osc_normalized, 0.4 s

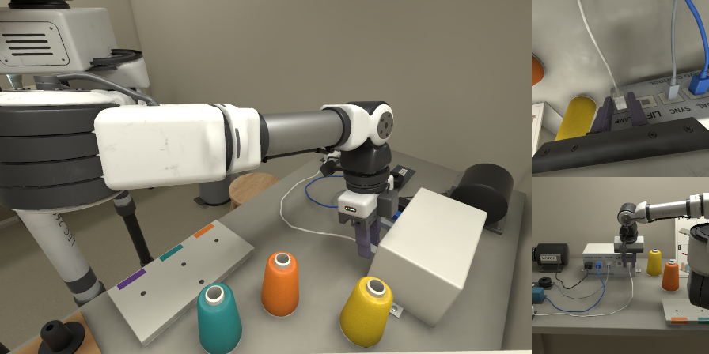R 682 -276 71, 16 -22 -96, 80 60 -1, 27. Base. Camera 435 -561 436, 16 81 -56, 98 -18 1

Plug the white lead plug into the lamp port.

[-0.032, 0.066, 0.146, 0.032, 0.030, 0.001, -0.21, 0.000, 0.000, 0.000]
